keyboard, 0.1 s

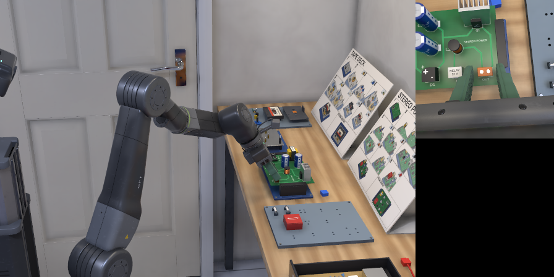R 196 859 1605, 54 84 7, 11 1 -99, 32. Base. Camera 1728, 0 42 91, 100 1 0

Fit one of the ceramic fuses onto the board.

> d3 r5 s13 z14
